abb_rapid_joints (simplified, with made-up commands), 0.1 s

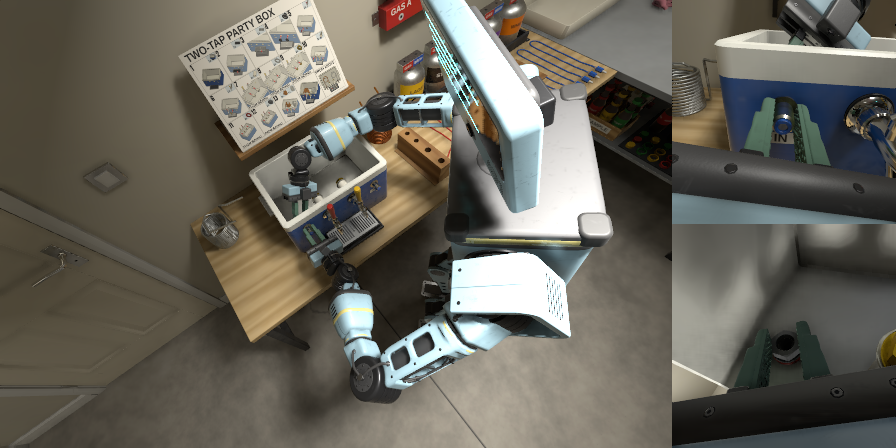R joints 85 20 -79 63 107 -60 -113, 578 -14 160, 0 67 -74, -58 -60 -55, 26. L joints 63 38 -87 100 -67 -27 -65, 531 31 164, 72 -69 0, -68 -71 -17, 20. Torso joints 496. Base. Camera 199 438 1079, 24 -42 -87, -96 -21 -16
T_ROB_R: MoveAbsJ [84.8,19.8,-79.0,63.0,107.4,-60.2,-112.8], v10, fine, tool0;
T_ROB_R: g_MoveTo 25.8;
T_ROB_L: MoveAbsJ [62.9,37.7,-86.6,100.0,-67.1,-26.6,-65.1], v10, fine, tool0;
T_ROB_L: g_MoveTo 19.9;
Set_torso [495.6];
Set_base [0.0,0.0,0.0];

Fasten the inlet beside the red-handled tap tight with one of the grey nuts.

T_ROB_R: MoveAbsJ [85.0,19.7,-79.1,63.2,107.2,-60.0,-112.3], v30, fine, tool0;
T_ROB_R: g_MoveTo 0.0;
T_ROB_L: MoveAbsJ [69.0,37.7,-94.2,100.1,-64.8,-30.5,-88.7], v400, fine, tool0;
T_ROB_L: g_MoveTo 0.0;
Set_torso [494.8];
Set_base [-0.1,0.0,0.0];
